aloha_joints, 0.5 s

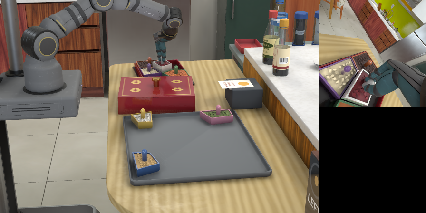R joints -35 57 -17 59 54 69 -107, 497 328 81, 4 -1 -100, -34 94 -2, 6, tips 12 26 105, 21 44 106, 5 46 105. Torso joints 477. Base. Camera 338 -1766 745, 6 92 -39, 100 -8 -1
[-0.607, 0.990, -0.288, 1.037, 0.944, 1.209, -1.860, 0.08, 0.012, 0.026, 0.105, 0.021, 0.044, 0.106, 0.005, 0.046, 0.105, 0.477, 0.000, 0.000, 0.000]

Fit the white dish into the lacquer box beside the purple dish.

[-0.602, 1.012, -0.279, 1.040, 0.949, 1.189, -1.876, 0.00, 0.015, 0.038, 0.102, 0.019, 0.037, 0.104, 0.005, 0.042, 0.104, 0.477, 0.000, 0.000, 0.000]
